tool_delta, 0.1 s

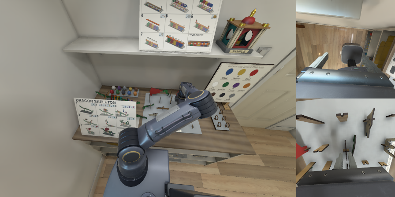R 257 692 504, -1 100 0, -8 0 -100, 16. L -450 437 -222, 0 100 0, 7 0 100, 110. Base. Head -86 49. Camera 761, 0 76 65, 100 0 0

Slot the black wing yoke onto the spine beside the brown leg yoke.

R501501516500501500500 L500500500 B500500500 E500500
